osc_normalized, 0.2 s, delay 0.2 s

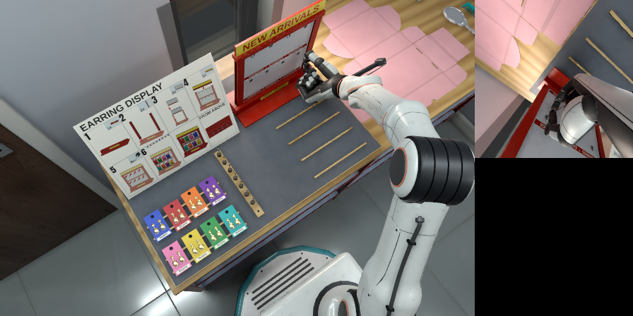R 724 -369 151, 100 2 -8, -8 -3 -100, 0, tips 26 49 154, 26 78 157, 9 64 89, -14 61 79, -31 59 72. Base. Camera 259 200 1096, 30 -20 -93, -56 -83 0

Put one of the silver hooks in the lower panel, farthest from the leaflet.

[0.009, -0.002, 0.000, 0.003, -0.005, -0.014, 0.99, 0.000, 0.000, 0.000, 0.000, 0.000, 0.000, 0.000, 0.000, 0.000, 0.000, 0.000, 0.000, 0.000, 0.000, 0.000, 0.000, 0.000, 0.000]
